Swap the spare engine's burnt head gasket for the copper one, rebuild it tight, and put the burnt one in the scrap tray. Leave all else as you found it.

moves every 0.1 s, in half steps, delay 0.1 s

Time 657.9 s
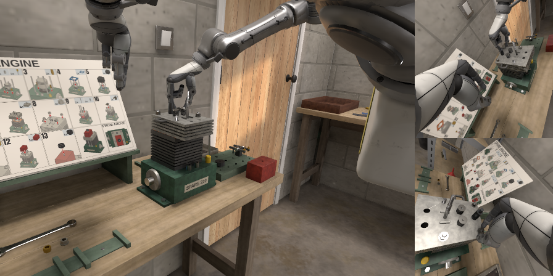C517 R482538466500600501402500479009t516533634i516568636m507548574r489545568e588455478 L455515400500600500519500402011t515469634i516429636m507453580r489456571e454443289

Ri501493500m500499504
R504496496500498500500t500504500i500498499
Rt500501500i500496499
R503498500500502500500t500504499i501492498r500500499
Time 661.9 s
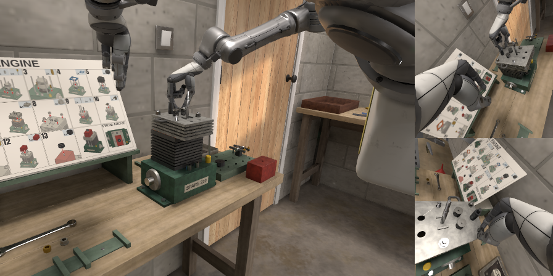C517 R482539466501600500400501504001t517539634i517565635m507547576r489543567e591461480 L455515400500600500519500402011t515469634i516430636m507453580r489456571e454443288

R500498497501606501500t501510497i501491497m500500497r500501497
R500498497501598501500
R499498499503562500500t501510497m500500497r500501497
R500498500503524500500
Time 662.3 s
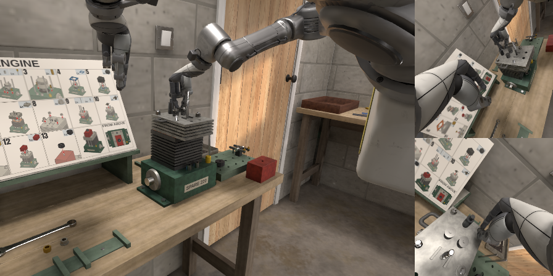C517 R482539466500600499427501569000t517539634i517564634m507547572r489544563e584466479 L455515400500600500519500402011t515469634i516430636m507453580r489456571e454443289

Rt501511496i501493498m500500497r500501498
hold
R501498501501508499500t501511496m500501498r500501499
R500498500500544500500e460498481
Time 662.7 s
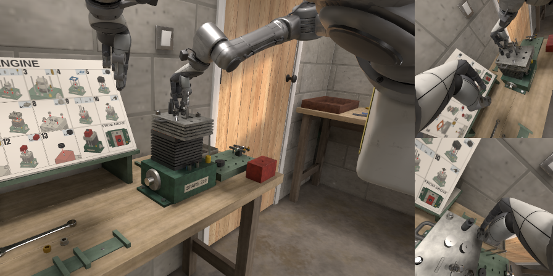C517 R482539466499600500435500576000t517539634i517564634m507547569r489546560e581467478 L455515400500600500519500402011t515469634i516430636m507453580r489456571e454443289

R500498500500582500500
R500498500500600497500
R500498500500598497500t501509498i501495499e417508450
R501498499501560499500t500503499i500499499
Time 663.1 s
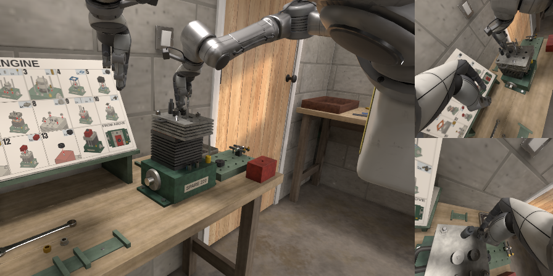C517 R482539466499600499478501598001t517538634i517563634m507548567r489546560e570467472 L455515400500600500519500402011t515469634i516430636m507453580r489456571e454443289

R503498500501512499500t500500499i500501500
R504498502501456499500t500499500
R504498502501416499500t500499500i500501500
R506498500500398500500e578498545
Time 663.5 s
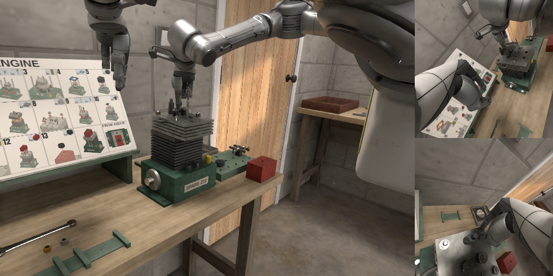C517 R482539466500600500491500600003t516537634i517564635m507548567r489546560e567467470 L454515400500600500519500402011t515469634i516430636m507453580r489456571e454443289

R506498500499396501500t500499500i500501500
R506498500499394501500e582500538
R504500502499394501500
R504498502499396501500m500500501r500500501
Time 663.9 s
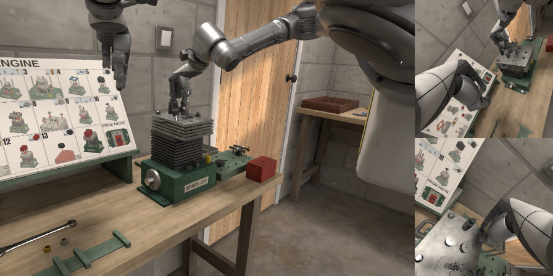C517 R482539465501600500426501567005t516535634i517566635m507548567r489546560e583466479 L455515400500600500519500402011t515469634i516430636m507453580r489456571e454443288

R504498502499398501500t500498500i500501500m500500502r500498505e531478507
R503496500497410503500m500499506e509460495
R501496501497422503500i499500500r500499504
R501496501499432501500t500501500i499503501m499499510r500499507e490508498
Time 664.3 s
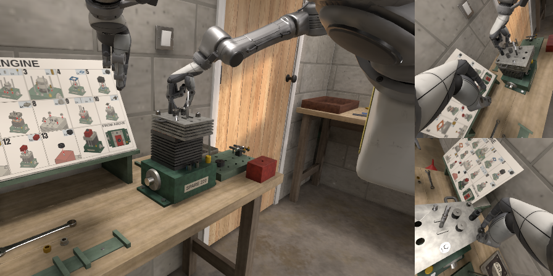C517 R482539466501600501400501501007t516534634i517567635m507548570r489545564e591461480 L455515400500600500519500402011t515469634i516430636m507453580r489456571e454443288

R501496499499460501500t501505500
R503498497499488501500
R503496497499498501500t501504500
R503496497500496500500t501504500
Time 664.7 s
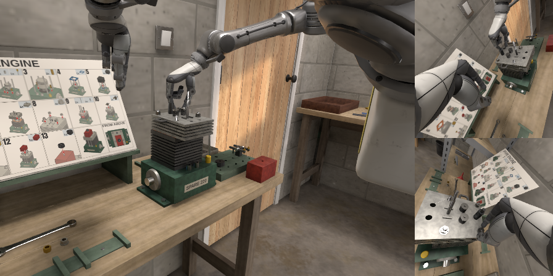C517 R482539466500600500404500471005t516537634i516570636m507547580r489544571e590462480 L455515400500600500519500402011t515469634i516430636m507453580r489456571e454443289

R501498499500500500500t500501499i500497499
R501500499500508500500t500505498i501493498m500500499r500500499
R503500500500532500500t501509497i502489497m500500496r500500497
R503498500500554500500t501510497i502491498e501492499
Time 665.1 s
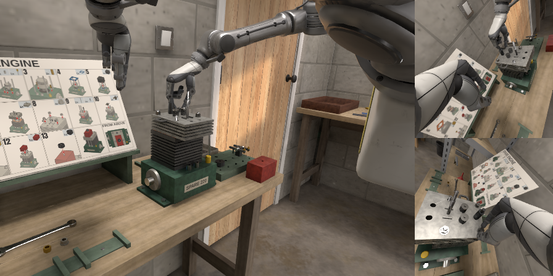C517 R482539466500600500404500472002t517538634i517567635m507547580r489544571e590462480 L455515400500600500519500402011t515469634i516430636m507453580r489456571e454443289

R503498497500568500500t501509497i501493498m500500497r500500497
R503498497500582500500t501510497i501492498m500500497r500500497
R502498496500596503500t500509497m500500497r500500497
R500498497500604503500t501510497m500500497r500501497
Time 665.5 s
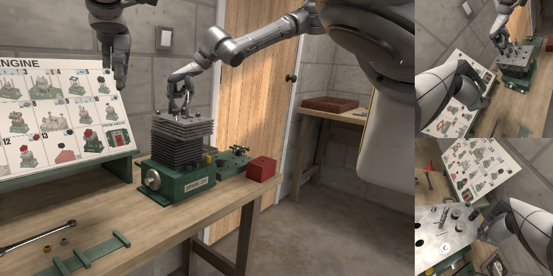C517 R482539466501600500402501519000t517540634i518565635m507547575r489544567e591462480 L455515400500600500519500402011t515469634i516430636m507453580r489456571e454443288

R500498497501606501500t501510497m500500497r500501497e433510476
R499498499501606499500
R500498500501606499500t501511497m500500497r500501497e408500455
R500498500501606499500
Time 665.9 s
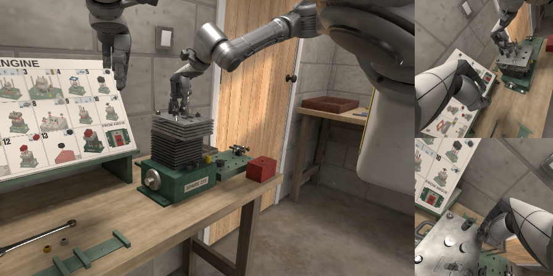C517 R482539466499600499442500581001t517539634i518564635m507547572r489545563e579465477 L455515400500600500519500402011t515469634i516430636m507453580r489456571e454443289

R500498500503600497500t501509497i500495498e411510447
R503498500502564496500t501504499i500499500m500500501r500500501
R503498500502516496500t500501500i500501500r500499502
R504498502501462499500t500499500i500501500
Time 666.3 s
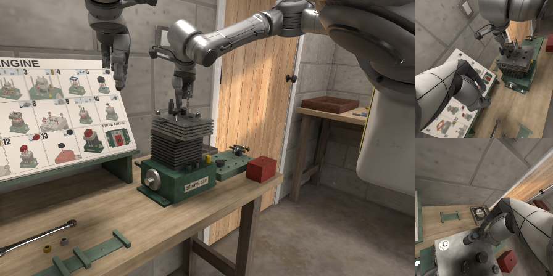C517 R482539466499600500503500600001t516538634i518564634m507547570r489546561e565466468 L454515400500600500519500402011t515469634i516430636m507453580r489456571e454443289

R504498502500420500500i500501500e558490536
R507500502500400500500t500500499i500502500
R506498500500394500500t500499499
R506500500500394500500i500501500e581504539
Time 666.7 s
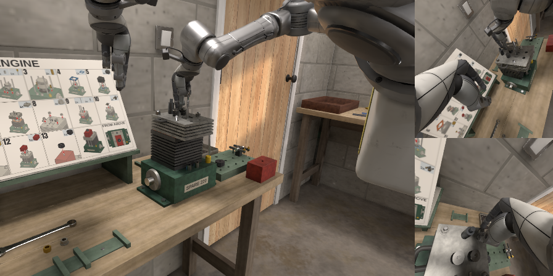C517 R482539466500600501450500586004t516536634i518566635m507547571r489545563e578465476 L455515400500600500519500402011t515469634i516430636m507453580r489456571e454443289

R506500500499394501500i500499500
R504498502497396500500
R504498502497398500500t500498500i499500500m500500502r500499504e535480508
R503498500499408501500i499501501m500500506r500499505e507460493
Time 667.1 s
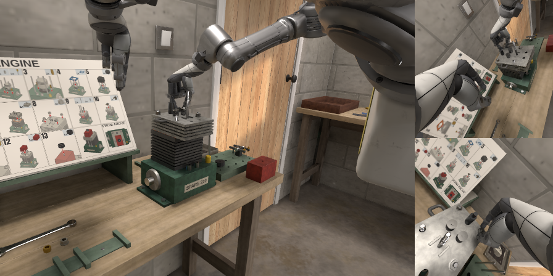C517 R482539466501600501407501537005t516535634i518566635m507547571r489545563e589464480 L455515400500600500519500402011t515469634i516430636m507453580r489456571e454443288

R503496500497422503500
R500496500497432503500t500499501i499503501m500500507r500500505e489504497
R501498499499456501500t500503501
R503498497499484501500t501504501i500501500
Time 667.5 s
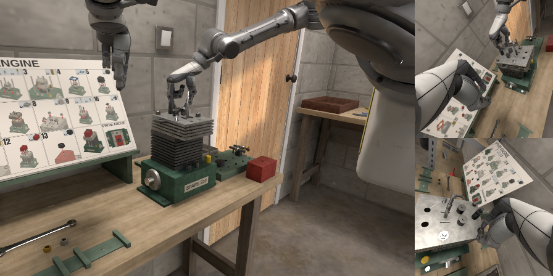C517 R482539466500600500402500478008t516533634i517568636m507547577r489543569e590458479 L455515400500600500519500402011t515469634i516430636m507453580r489456571e454443289

Rt501506500
R503498497500496500500t501506500
R501498499500498500500t501506500
R501498499500506500500t500504499i500495499m500500499
